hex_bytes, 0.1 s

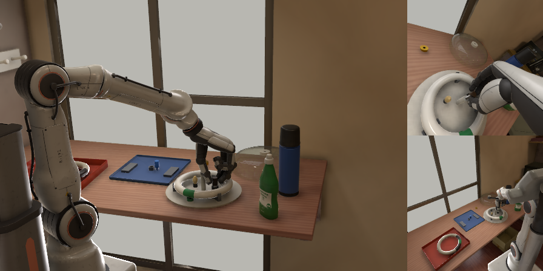R 16 610 1404, -2 100 -1, 91 2 41, 16, tips 21 48 177, 34 85 178, 9 85 178, -14 57 93, -31 56 84. Base. Camera 1433, -1 31 95, 100 3 0

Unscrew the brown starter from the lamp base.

800800800800800800F2780081A8008007E68008007EB800800800800800800800800800800
